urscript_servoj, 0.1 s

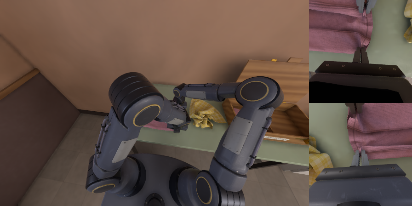R joints -4 46 20 96 -39 57 -133, 463 -75 19, -5 0 -100, -1 100 0, 6. L joints -62 48 -17 111 -19 31 65, 351 -75 19, 21 0 -98, 1 -100 0, 2. Torso joints 424. Base. Camera 47 10 651, 61 10 -79, 15 -99 0
servoj([-0.0685, 0.8054, 0.3534, 1.6791, -0.6871, 0.9978, -2.3300]) # right
rq_move(242) # right
servoj([-1.0857, 0.8383, -0.3013, 1.9319, -0.3269, 0.5447, 1.1354]) # left
rq_move(250) # left
set_torso([0.424])
set_base([0.000, 0.000, 0.0000])

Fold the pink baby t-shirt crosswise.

servoj([-0.0914, 0.7897, 0.3623, 1.6630, -0.6712, 1.0368, -2.3155]) # right
rq_move(238) # right
servoj([-1.0780, 0.7821, -0.3009, 1.9554, -0.3321, 0.5640, 1.1109]) # left
rq_move(253) # left
